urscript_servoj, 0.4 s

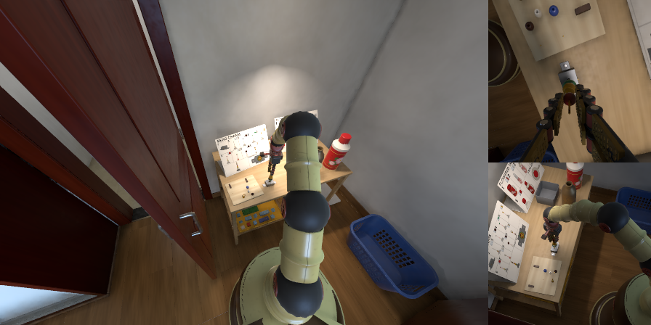R joints 29 39 15 84 0 41 81, 605 -319 148, 0 0 -100, 94 -35 0, 19. Torso joints 250. Camera 52 153 1002, 61 -29 -74, -43 -90 0
servoj([0.5084, 0.6776, 0.2701, 1.4711, 0.0028, 0.7150, 1.4179])
rq_move(218)
set_torso([0.250])

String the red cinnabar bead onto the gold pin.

servoj([0.5079, 0.6886, 0.2772, 1.4682, 0.0030, 0.6982, 1.4183])
rq_move(255)
